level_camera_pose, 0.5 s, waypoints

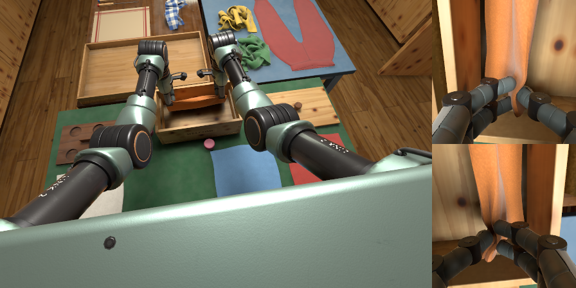R 15 659 532, -1 100 6, -15 -7 99, 1, tips 0 -20 144, 12 -2 146, -12 -1 145. L -183 660 500, -1 100 6, 16 6 -98, 0, tips 0 21 144, 12 4 145, -12 4 145. Base. Camera 769, 0 91 41, 100 0 0
R504665383499600506485493599001t500500500i500500500m500500500 L454665375499600506516506402000t500500500i500500500m500500500 B500500500

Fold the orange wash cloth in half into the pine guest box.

R505669376500600500484500599001t500520492i500485492m500486492 L455670369500600500516500401000t500482493i500513493m500513493
